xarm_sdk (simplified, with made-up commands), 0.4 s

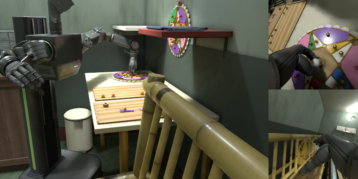R 390 -576 259, 72 1 -69, 53 -65 54, 81, tips 13 -10 103, 18 89 104, 3 90 105, -11 90 102, -24 88 86. L 282 644 53, -2 41 -91, -6 91 41, 28, tips 14 -18 105, 20 -58 105, 5 -59 105, -8 -35 48, -18 -34 44. Base. Camera 815 -1084 437, -27 92 -29, 96 29 1
right.set_servo_cartesian([389.9, -575.6, 258.8, 141.8, -28.2, 59.5])
right.set_gripper_position(850)
right.move_thumb(12.5, -10.4, 103.3)
right.move_index(17.7, 89.0, 104.3)
right.move_middle(3.3, 89.7, 105.3)
right.move_ring(-10.5, 90.0, 102.2)
right.move_little(-23.7, 87.9, 85.7)
left.set_servo_cartesian([282.4, 644.3, 53.1, 156.0, 0.1, -176.2])
left.set_gripper_position(297)
left.move_thumb(14.2, -17.8, 104.6)
left.move_index(20.2, -58.4, 105.3)
left.move_middle(5.1, -58.7, 105.1)
left.move_ring(-8.0, -34.5, 47.8)
left.move_little(-18.4, -33.5, 43.7)
base.move(0.0, 0.0, 0.0)

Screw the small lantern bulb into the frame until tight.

right.set_servo_cartesian([389.7, -575.6, 258.8, 141.9, -28.2, 59.5])
right.move_index(17.8, 89.0, 104.3)
right.move_middle(3.3, 89.6, 105.3)
right.move_ring(-10.6, 89.9, 102.2)
left.set_servo_cartesian([283.8, 643.8, 52.9, 155.9, 0.0, -129.4])
left.set_gripper_position(373)
left.move_thumb(14.1, -13.7, 104.6)
left.move_index(20.2, -62.0, 105.2)
left.move_middle(5.1, -62.2, 105.0)
left.move_ring(-8.0, -34.4, 48.2)
left.move_little(-17.8, -32.9, 44.9)
base.move(-0.2, 0.0, 0.0)
